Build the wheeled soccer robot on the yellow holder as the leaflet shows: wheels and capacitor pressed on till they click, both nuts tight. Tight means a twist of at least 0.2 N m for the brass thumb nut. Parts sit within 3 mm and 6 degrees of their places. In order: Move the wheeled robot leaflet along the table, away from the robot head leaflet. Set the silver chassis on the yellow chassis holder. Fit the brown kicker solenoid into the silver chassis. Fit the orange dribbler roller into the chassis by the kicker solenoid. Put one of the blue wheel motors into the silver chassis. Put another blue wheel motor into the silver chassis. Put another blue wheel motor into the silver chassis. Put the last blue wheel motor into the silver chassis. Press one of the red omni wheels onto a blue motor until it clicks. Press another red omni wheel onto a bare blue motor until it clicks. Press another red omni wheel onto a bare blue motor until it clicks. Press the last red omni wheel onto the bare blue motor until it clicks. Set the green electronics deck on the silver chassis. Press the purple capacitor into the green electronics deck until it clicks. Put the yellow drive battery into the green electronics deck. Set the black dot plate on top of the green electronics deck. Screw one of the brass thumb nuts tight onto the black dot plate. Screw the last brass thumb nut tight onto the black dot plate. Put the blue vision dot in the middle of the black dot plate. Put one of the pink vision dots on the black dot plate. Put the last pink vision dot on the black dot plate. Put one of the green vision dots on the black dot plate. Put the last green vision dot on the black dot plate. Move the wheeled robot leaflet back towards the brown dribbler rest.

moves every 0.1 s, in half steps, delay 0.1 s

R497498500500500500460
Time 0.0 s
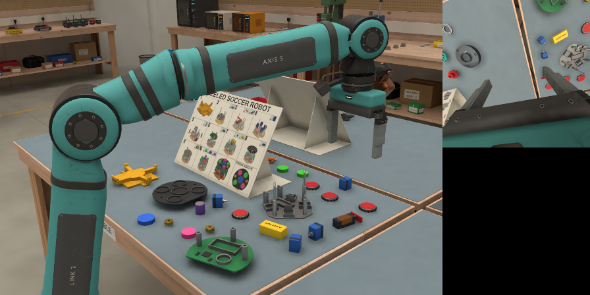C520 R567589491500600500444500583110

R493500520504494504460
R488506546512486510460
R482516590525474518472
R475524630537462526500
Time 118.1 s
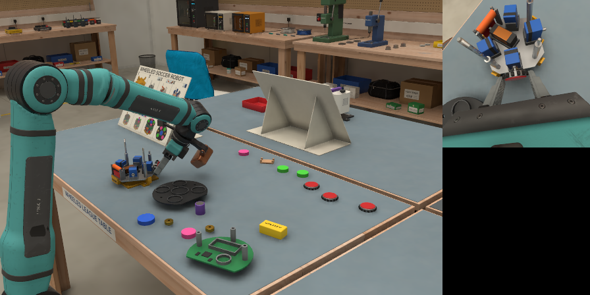C520 R441656635440580507512500599050

hold
hold
hold
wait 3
R501498499500502497500
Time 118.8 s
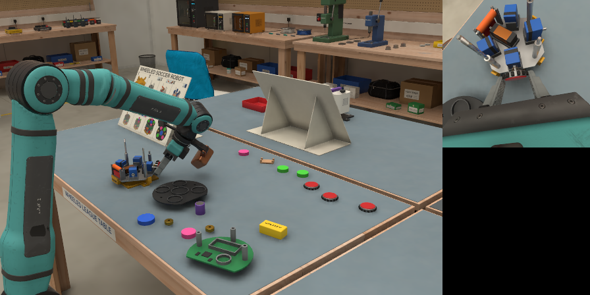C520 R441656635440580507512500599050

R503498497
R504498499
R503498500
hold
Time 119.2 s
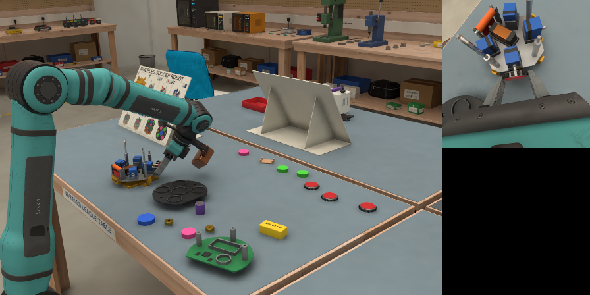C520 R442656635441580508512500599050

R500498500
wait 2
R497498500
R493496498
R489496499
R486496499
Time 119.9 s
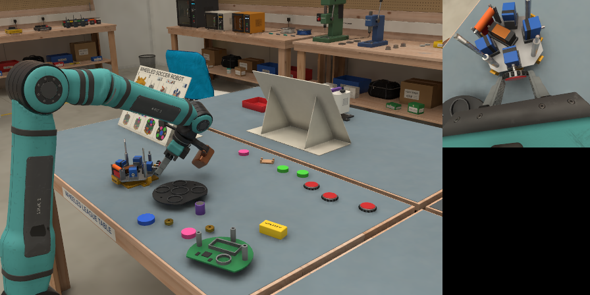C520 R442656635441580508512500599050

R483498499
R483498499
R483498499
hold
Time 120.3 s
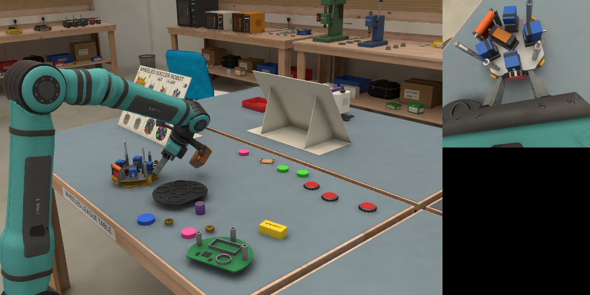C520 R439656635441580508512500599050

R492498500
hold
R493498498
hold
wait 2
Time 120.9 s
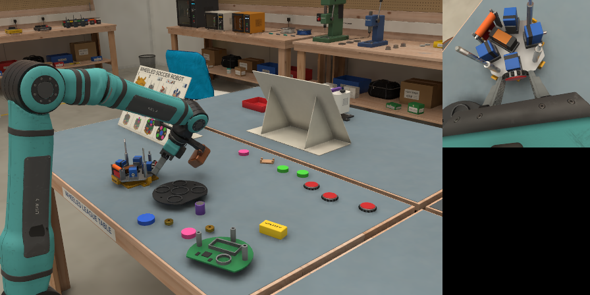C520 R439656635441581508512500599050

R499500499
R503500497
hold
R503498497
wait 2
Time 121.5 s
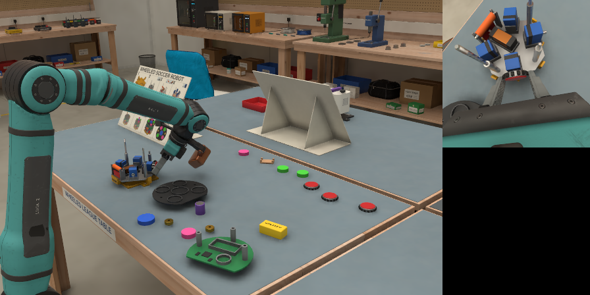C520 R439656635441580508512500599050

R501498499500500500510
hold
hold
hold
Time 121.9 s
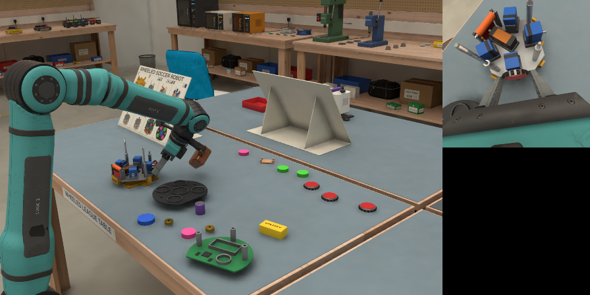C520 R439656635441580508512500599060

R500496497
R513480496
R530462494500500497500
R566448489496500487500
R600446482496500474500
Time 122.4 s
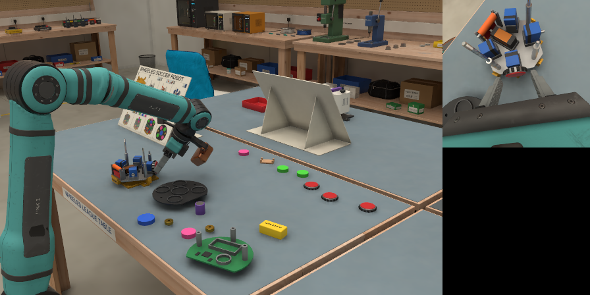C520 R442653635441581508512500599060

R631462475493502466500
R653480469493502460500
R665496464494502457500
R669500463492502456500
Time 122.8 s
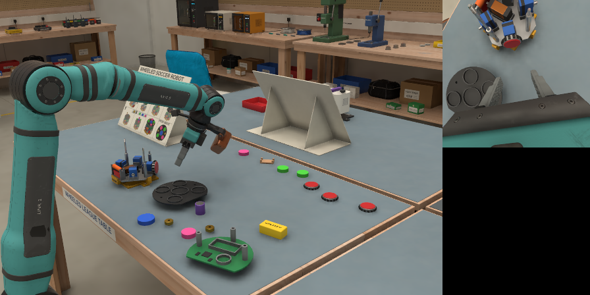C520 R463648631457590505513501599060

R670502461492502456500
R672500463492502456512
R672500463495502456500
R672500463494502454500
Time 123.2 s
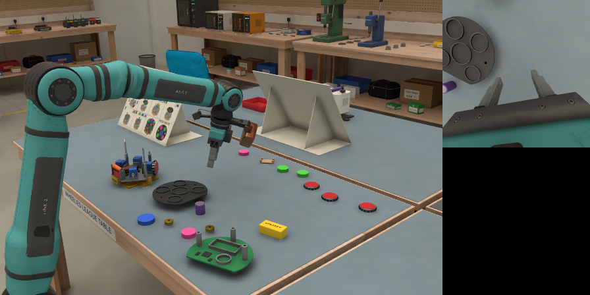C520 R491648624479598501515502599071

R673500464494502454500
R673498464494502454500
R674498463494502454500
R673496462494502454500
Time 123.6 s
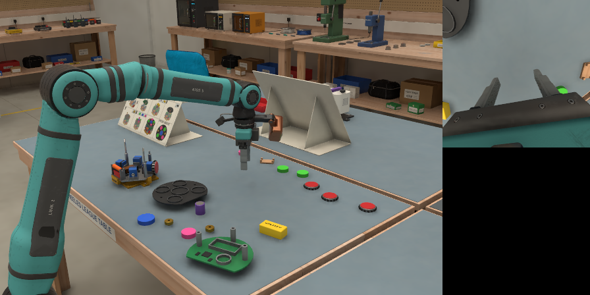C520 R519648618503600498517502599072

R672496463494502454500
R670496464495502456500
R663498465494500457500
R652502468493500460500
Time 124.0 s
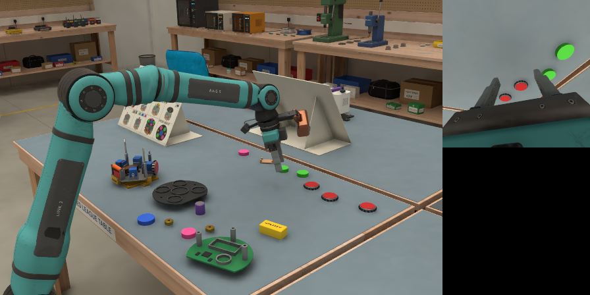C520 R546648612526596494519501598072

R620508475496500466500
R587514483498500474500
R549510491498500483500
R521506497
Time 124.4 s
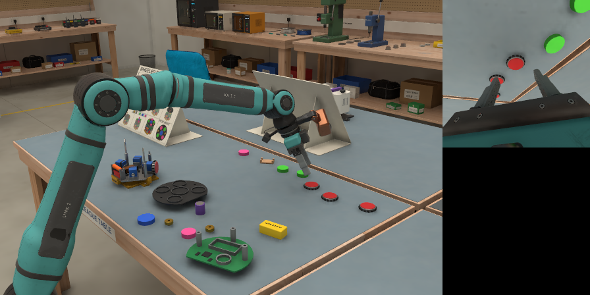C520 R566650608542590492519500598072

hold
hold
hold
hold
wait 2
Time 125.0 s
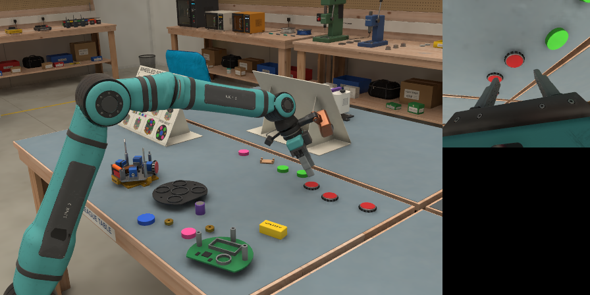C520 R567650607545589491519501598072

R501506499498500486500
R506514497496502471500
R506522497495500462500
R506522500494500457500
R504522499492500456500
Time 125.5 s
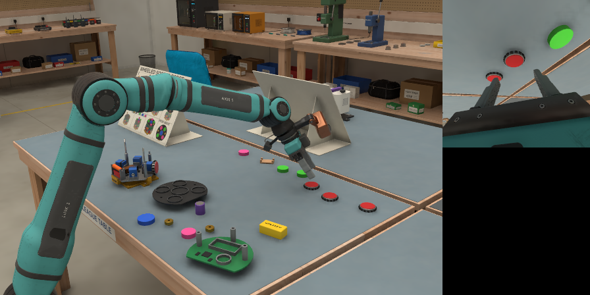C520 R568653607554583489519500598072

R504522499494500457500
R503528500495498462500
R501532501496498469500
R501534501497498479500
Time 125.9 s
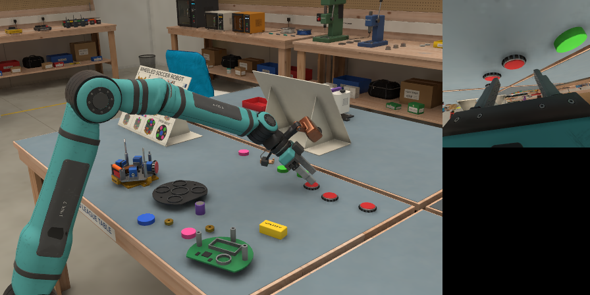C520 R569657607572567486519500598072

R500530500
R500520500
hold
hold
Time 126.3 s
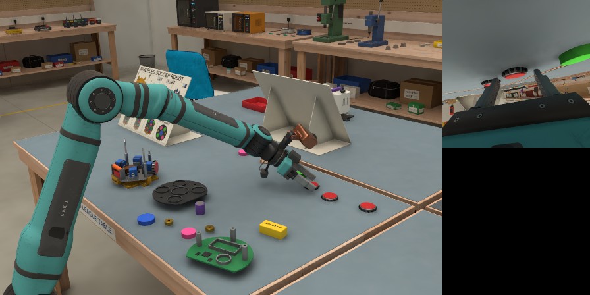C520 R570662607578560485519500598072

R499498499500500500460
R499496499500500500460
R499496499500500500460
R497496500500500500490
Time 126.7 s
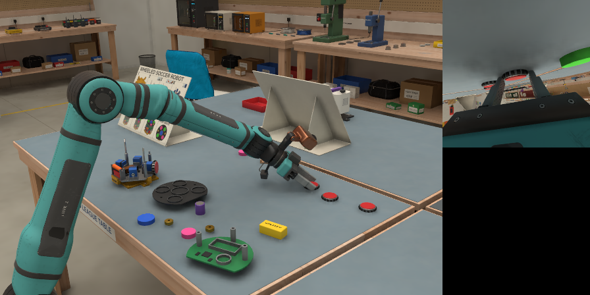C520 R570663607578560485518500598049

R497496500501500499490
R497498500501500499490
hold
hold
